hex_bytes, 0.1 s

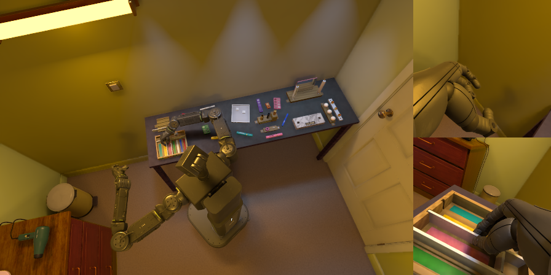R -429 1555 752, 1 93 -37, -98 -8 -21, 0, tips 13 33 104, 18 45 105, 6 44 105, -8 36 47, -18 35 43. L -646 1364 528, 12 64 76, 99 0 -15, 24, tips 13 -14 91, 13 -65 92, 5 -36 62, -8 -34 55, -18 -33 50. Base. Camera 1586, -8 89 45, 100 8 0

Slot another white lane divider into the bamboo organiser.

800800800800800800FDC8008008007FC810802800800800800800800800800800800800800800800800B35800800800800800800800800800800800800800800800800800800
